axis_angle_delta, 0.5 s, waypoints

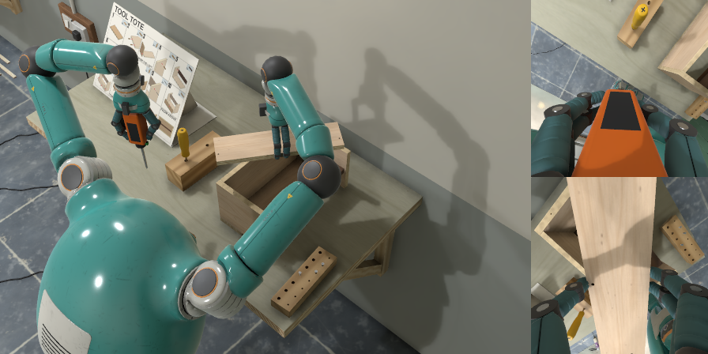R 498 -14 289, 0 0 -100, -61 -79 0, 79, tips 0 -50 146, 12 46 146, -12 46 147. L 247 235 336, -1 -1 -100, 50 -87 0, 35, tips 0 26 144, 12 -26 146, -12 -26 146. Base. Camera -410 -891 1605, 46 47 -76, 69 -72 -3

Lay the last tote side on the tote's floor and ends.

right position: 1.8 5.8 -4.8; rotation: 0.00 0.00 1.00 33.4; gripper: 6.4; thumb: 0.0 2.5 -0.3; index: 0.0 -1.9 -0.2; middle: 0.0 -1.8 -0.2
left position: 0.0 0.0 0.1; gripper: 2.0; thumb: 0.0 -3.6 -1.7; index: 0.0 2.7 -0.9; middle: 0.0 3.0 -1.2
base: 0.0 0.0 0.0
